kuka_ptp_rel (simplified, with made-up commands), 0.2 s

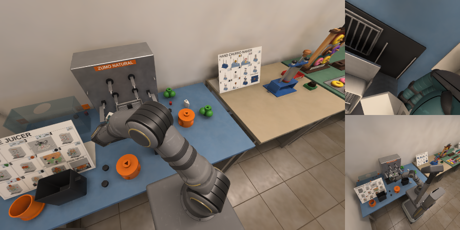R joints -37 36 8 101 -102 31 -28, 546 291 211, 99 -16 -6, 1 41 -91, 20, tips 13 21 105, 18 54 106, 4 54 105. Torso joints 577. Base. Camera 11 132 785, 60 -23 -77, -36 -93 0

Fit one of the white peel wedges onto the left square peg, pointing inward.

PTP_REL {A1 0.06, A2 1.16, A3 -1.50, A4 -1.30, A5 -2.83, A6 -2.51, A7 -7.79}
GRIP(5.2)
